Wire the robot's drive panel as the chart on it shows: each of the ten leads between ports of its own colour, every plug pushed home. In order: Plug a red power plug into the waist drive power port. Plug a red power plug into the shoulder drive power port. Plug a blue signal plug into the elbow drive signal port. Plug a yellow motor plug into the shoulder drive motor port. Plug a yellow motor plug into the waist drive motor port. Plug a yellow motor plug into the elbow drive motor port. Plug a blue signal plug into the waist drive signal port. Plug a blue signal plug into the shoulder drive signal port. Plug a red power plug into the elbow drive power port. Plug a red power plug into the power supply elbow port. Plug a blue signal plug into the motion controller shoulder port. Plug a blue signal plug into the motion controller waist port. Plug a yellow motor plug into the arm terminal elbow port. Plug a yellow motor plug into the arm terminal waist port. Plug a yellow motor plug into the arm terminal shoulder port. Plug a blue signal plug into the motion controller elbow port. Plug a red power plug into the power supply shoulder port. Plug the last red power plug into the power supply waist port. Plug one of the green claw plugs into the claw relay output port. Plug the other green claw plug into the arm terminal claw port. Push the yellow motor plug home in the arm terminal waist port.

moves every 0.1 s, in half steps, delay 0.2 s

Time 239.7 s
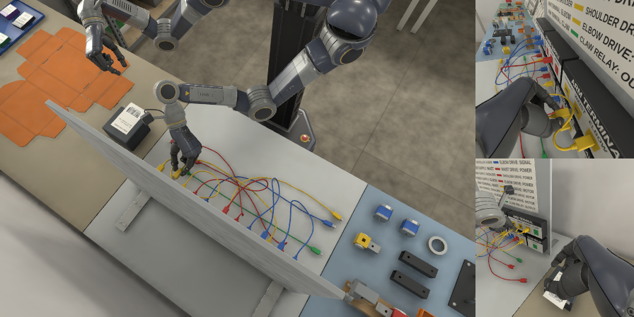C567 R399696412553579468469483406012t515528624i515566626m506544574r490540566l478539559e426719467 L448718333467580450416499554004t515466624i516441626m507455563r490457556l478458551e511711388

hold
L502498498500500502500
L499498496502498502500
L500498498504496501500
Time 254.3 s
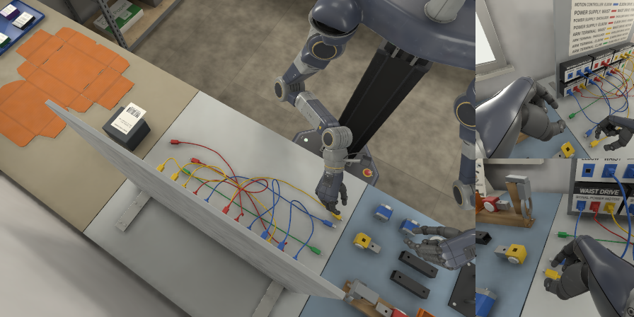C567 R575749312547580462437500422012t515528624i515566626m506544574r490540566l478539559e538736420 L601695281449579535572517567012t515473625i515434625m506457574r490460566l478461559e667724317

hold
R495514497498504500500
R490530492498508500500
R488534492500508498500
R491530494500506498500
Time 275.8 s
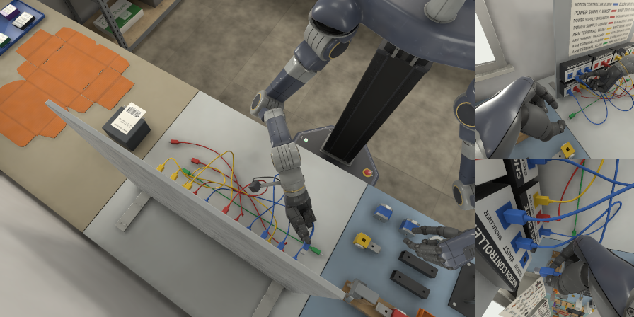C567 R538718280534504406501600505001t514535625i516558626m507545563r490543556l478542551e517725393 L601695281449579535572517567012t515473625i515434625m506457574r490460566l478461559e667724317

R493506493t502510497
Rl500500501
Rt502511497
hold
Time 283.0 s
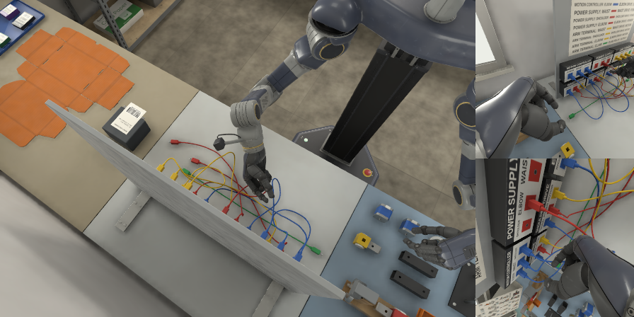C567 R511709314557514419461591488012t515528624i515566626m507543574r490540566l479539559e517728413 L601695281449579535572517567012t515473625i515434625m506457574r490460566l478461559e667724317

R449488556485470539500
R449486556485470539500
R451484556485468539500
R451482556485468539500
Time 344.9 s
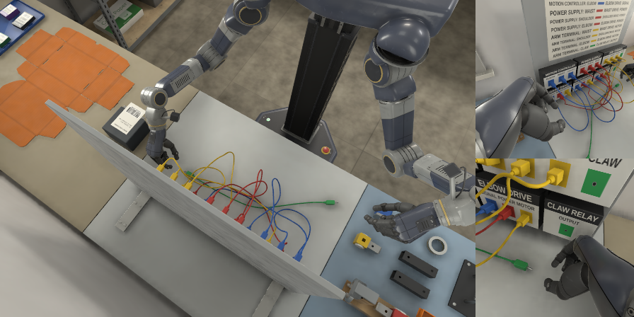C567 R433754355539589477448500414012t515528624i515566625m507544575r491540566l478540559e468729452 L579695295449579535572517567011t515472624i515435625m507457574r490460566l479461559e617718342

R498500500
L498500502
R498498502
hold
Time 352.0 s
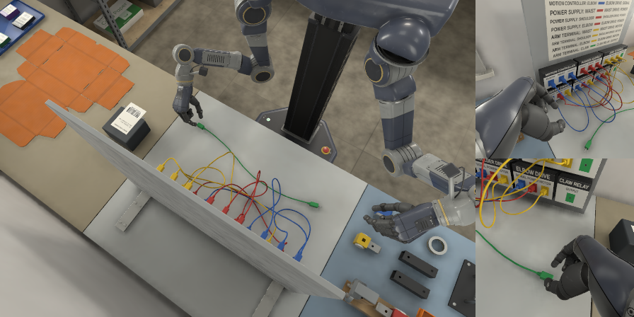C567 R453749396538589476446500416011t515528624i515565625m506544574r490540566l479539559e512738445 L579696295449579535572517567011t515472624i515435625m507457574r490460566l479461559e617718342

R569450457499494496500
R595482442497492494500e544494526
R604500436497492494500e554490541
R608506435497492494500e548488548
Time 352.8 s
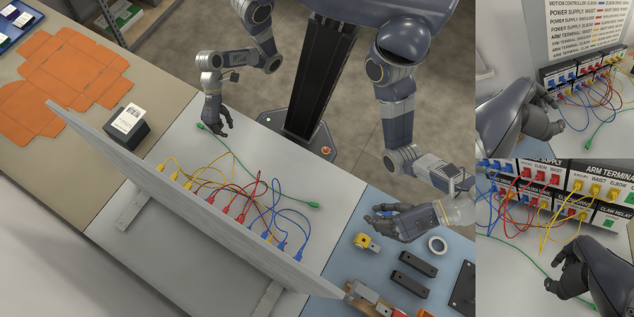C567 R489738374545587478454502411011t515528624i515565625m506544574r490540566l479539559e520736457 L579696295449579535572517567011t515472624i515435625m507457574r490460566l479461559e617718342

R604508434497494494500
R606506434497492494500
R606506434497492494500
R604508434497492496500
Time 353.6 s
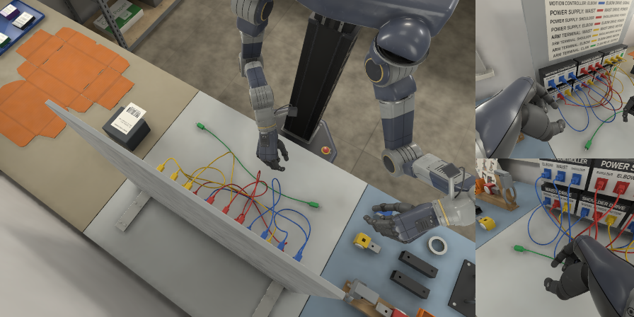C567 R539741342554582481466501406011t515528624i515565625m506544574r490540566l479539559e499738442 L579696295449579535572517567011t515472624i515435625m507457574r490460566l479461559e617718342

R557518422497494496500
R514524420497496496500
R478524437e478484457
R462518458
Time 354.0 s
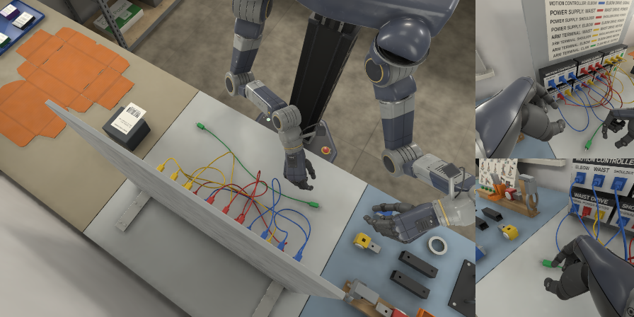C567 R554744327557581483471500404011t515528624i515565625m506544574r490540566l479539559e492734421 L579696295449579535572517567011t515472624i515435625m507457574r490460566l479461559e617718342

R468510482
R487502496
R496500501
hold
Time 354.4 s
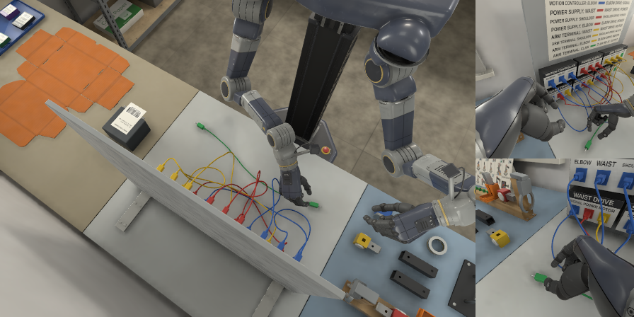C567 R549748320557580483471500404011t515528624i515565625m506544574r490540566l479539559e490733419 L579696295449579535572517567011t515472624i515435625m507457574r490460566l479461559e617718342

hold
hold
hold
R496498503
hold
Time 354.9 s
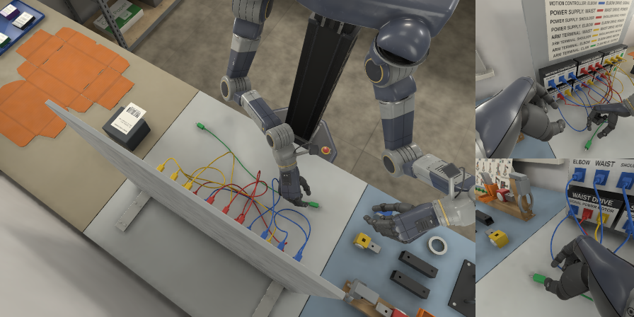C567 R548748319557580483471500404011t515528624i515565625m506544574r490540566l479539559e490733419 L579696295449579535572517567011t515472624i515435625m507457574r490460566l479461559e617718342

hold
hold
R508516501
R516534499
R520538498500500498500
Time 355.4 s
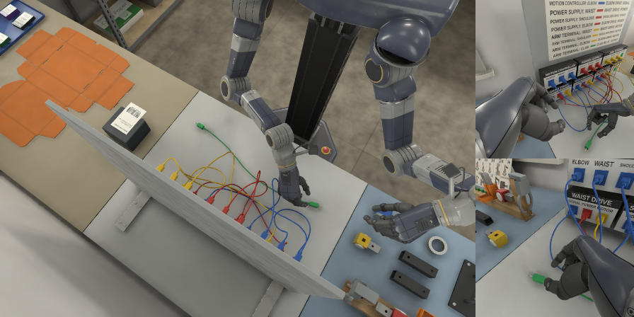C567 R548748319557580482471500404011t515528624i515565625m506544574r490540566l479539559e490733419 L579696295449579535572517567011t515472624i515435625m507457574r490460566l479461559e617718342

R518534499
R512526500
R510520500
R508514501
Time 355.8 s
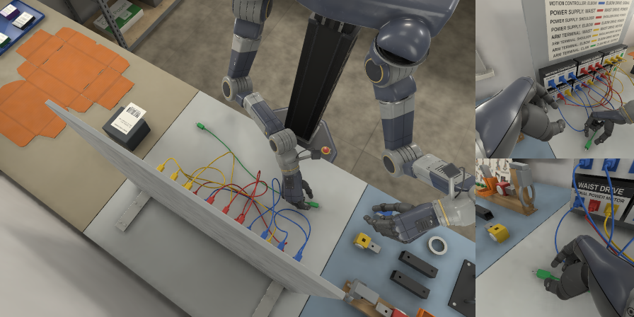C567 R552756319558580483471500404011t515528624i515565625m506544574r490540566l479539559e491734420 L579696295449579535572517567011t515472624i515435625m507457574r490460566l479461559e617718342

R504512501
hold
R500500502
Rt500504500i500496500
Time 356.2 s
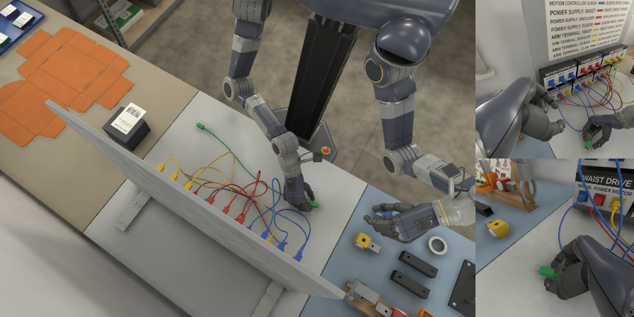C567 R554760318558580483471500404011t515528624i515565625m506544574r490540566l479539559e492734420 L579696295449579535572517567011t515472624i515435625m507457574r490460566l479461559e617718342

hold
Rt500504500i500495500
Rt499504500i500495500
Rt500504500i501495500
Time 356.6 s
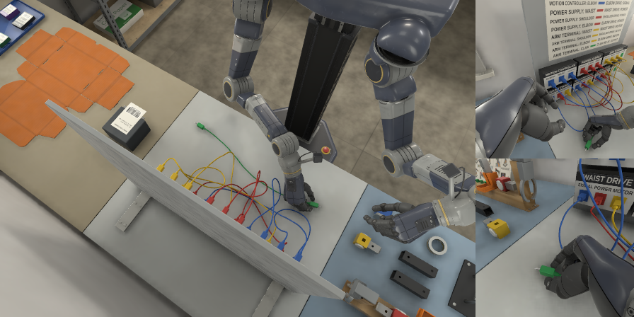C567 R554760318558580483471500404007t515531624i515562625m506544574r490540566l479539559e492734420 L579696295449579535572517567011t515472624i515435625m507457574r490460566l479461559e617718342

Rt500504500
Rt500504498i501495498
Rt501510497i502490496m500500497r500500497l500500498
Rt501515495i502485494l501500497
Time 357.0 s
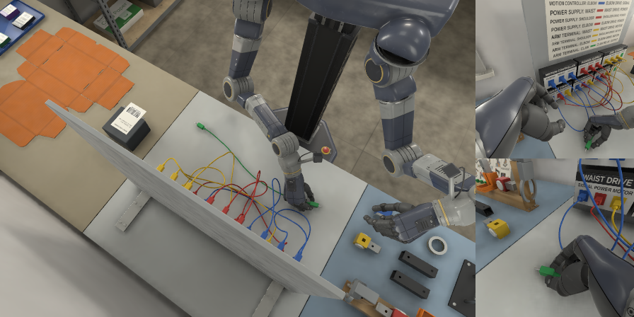C567 R554760318558580483471500404003t515533625i516559626m506544574r490540566l479539559e492734420 L579696295449579535572517567011t515472624i515435625m507457574r490460566l479461559e617718342

Rt501509497i501491497m500500497r500500497
Rt500507498i500494498m500500497r500500497l501501498
R498492502t501506498m500500497r500500497l500500498
R498484502t501507498m500500497r500500497l500500498
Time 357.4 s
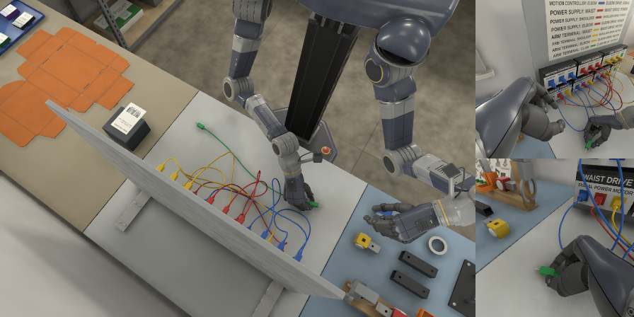C567 R554760318558580483471500404002t515534624i516558625m506544571r490540563l479539557e492734420 L579696295449579535572517567011t515472624i515435625m507457574r490460566l479461559e617718342

R500472502m500500497r500500497l500500498
R500464502
R500474502m500500497r500501498l500501498
hold
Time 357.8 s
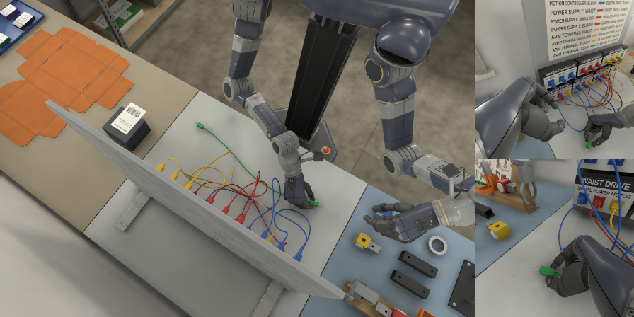C567 R554756318558580483471500404003t515534624i516558625m506544567r490540559l479540554e492733418 L579696295449579535572517567011t515472624i515435625m507457574r490460566l479461559e617718342

hold
R498500502m500500499r499501499l500501499
R499496508500502500500
R499480537500514500500
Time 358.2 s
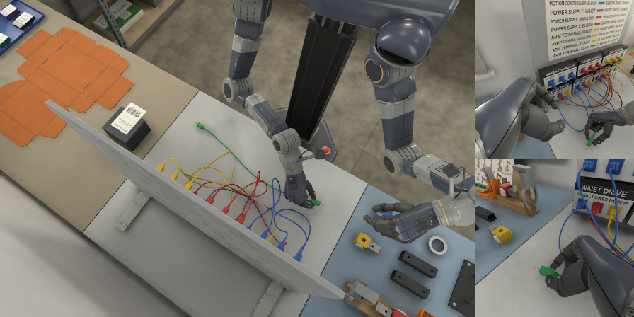C567 R554753318558580483471500404003t515534624i516558625m506545565r490541558l479541552e492733418 L579696295449579535572517567011t515472624i515435625m507457574r490460566l479461559e617718342

R492462569500528500500
R463458588500536500500t501508498i501493498m500500499r500501499
R432466592500536500500t501510497i501491497
R410478586500534500500t502511497i502490497r500501499
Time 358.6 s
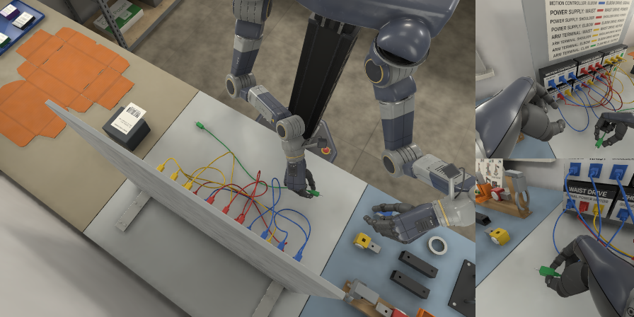C567 R550747330554580472454500411003t515534624i516558625m506545564r490542557l478542552e496737430 L579696295449579535572517567011t515472624i515435625m507457574r490460566l479461559e617718342

R398488576500530500500t502513496i502488496
R393490573500528500500t502514495i502486495
R394488575500528500500t502516495i503484494l500500499
R396486574500528500500
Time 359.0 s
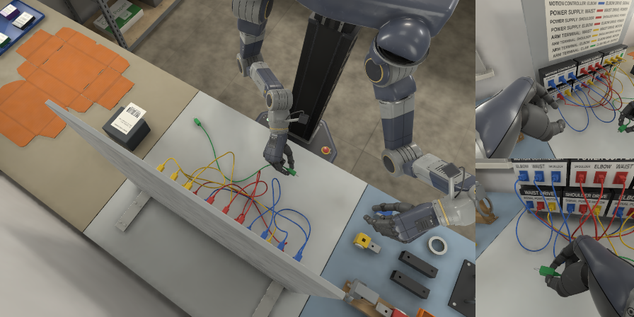C567 R529743347546579460434500424002t516534624i516558625m507545563r490543556l478542551e507737457 L579696295449579535572517567011t515472624i515435625m507457574r490460566l479461559e617718342

R395484572500528500500t502515495m500501499
R393482571500530502500
R392480565500532502500
R391480549500540500500
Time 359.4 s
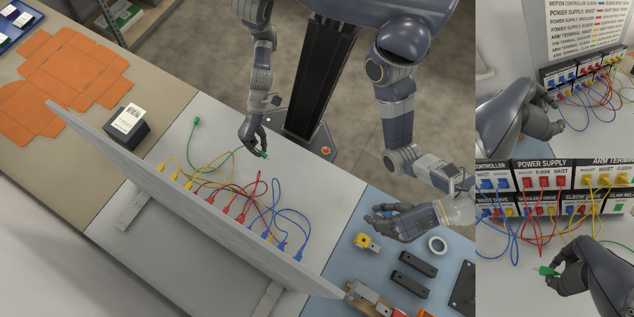C567 R505740362537579451420500441002t516535624i518558625m506545563r490543556l478542551e520730475 L579695295449579535572517567011t515472624i515435625m507457574r490460566l479461559e617718342

R390480531500546500500
R393484514502550500500
R399486503500554500500
R400486496500554500500
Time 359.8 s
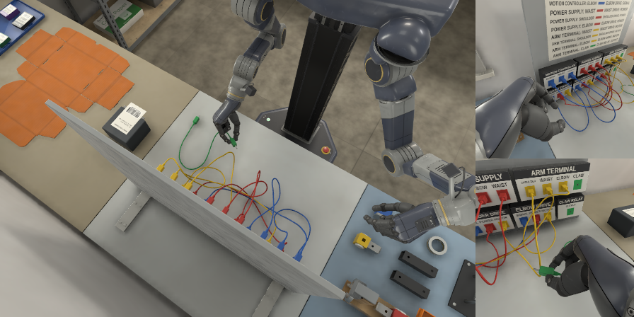C567 R480736369519579442405501470002t516535624i518558625m506546563r490543556l478542551e524730472 L579696295449579535572517567011t515472624i515435625m507457574r490460566l479461559e617718342

R403488494500554500500
R406494485500554502500
R410502474502552500500t503513495i501486494
R412512463502552500500t503512496i500488495
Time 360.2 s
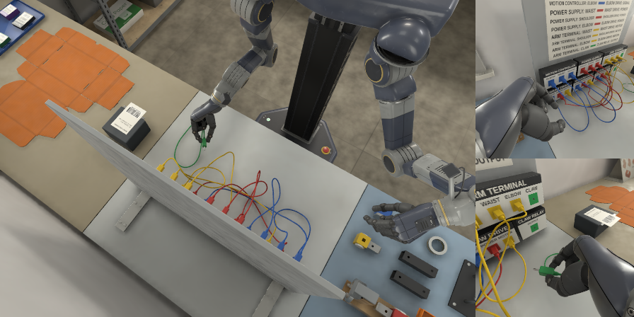C567 R458734366494579439401501512002t516535624i518558625m506546563r490543556l478542551e512737455 L579695295449579535572517567011t515472624i515435625m507457574r490460566l479461559e617718342

R412518455500550500500t503513496i501486495
R423522449500540500500t502512496i501488496
R433526447500530500500t501514495i502487495
R451526454498518502500t501515494i502485494
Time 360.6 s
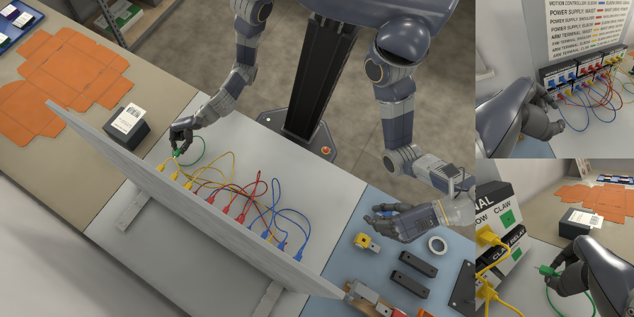C567 R436738355471580447413501549002t517534624i516558625m507546562r490543556l478542551e494738436 L579696295449579535572517567011t515472624i515435625m507457574r490460566l479461559e617718342

R469522467t501515495
R481516477500502500500
R489510484
R494506491t500510497i502490497
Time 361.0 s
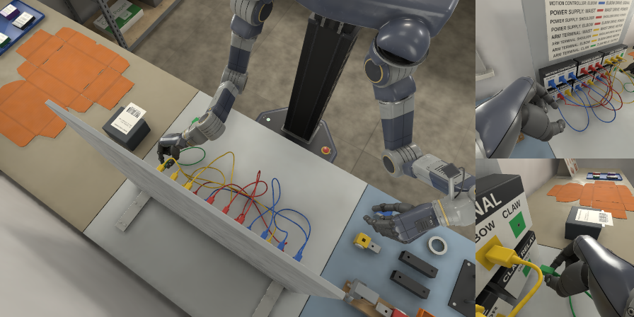C567 R430743348468580449416501554002t517535624i516558625m507546562r490543556l478542551e488735428 L579696295449579535572517567011t515472624i515435625m507457574r490460566l479461559e617718342

Rt499506498i501494498
hold
Rm500499501l501500501
hold
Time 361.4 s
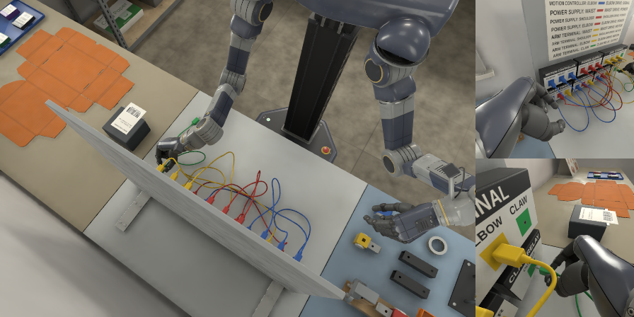C567 R429744346468580449416501554003t517534624i516559625m507546562r490543556l478542551e487735427 L579696295449579535572517567011t515472624i515435625m507457574r490460566l479461559e617718342

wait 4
R500500502500498500500
R498500502500496500500
R498500502498494502500
R498500502
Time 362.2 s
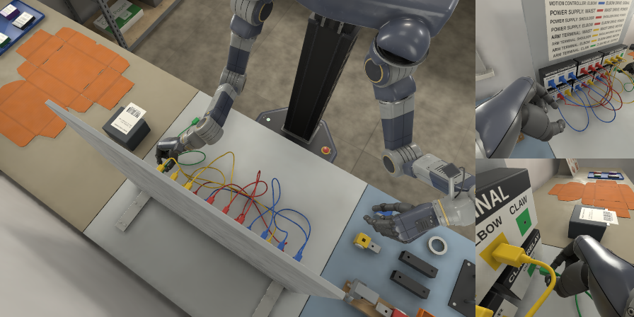C567 R429744346468580448415501553003t517534624i516559625m507545563r490543556l478542551e487735428 L579696295449579535572517567011t515472624i515435625m507457574r490460566l479461559e617718342

R498500500500496502500
R496500501500496502500
R498500502500496500500
R498500502500496500500
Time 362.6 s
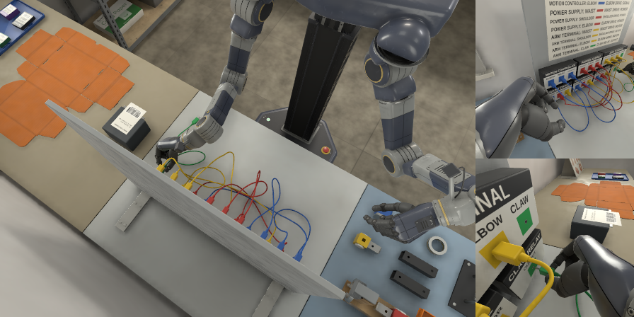C567 R429744346469579447413499550003t517534624i516559625m507545563r490543556l478542551e488735429 L579696295449579535572517567011t515472624i515435625m507457574r490460566l479461559e617718342

R496500501
R496500499
R497498496
R499498496t499506499i501493498
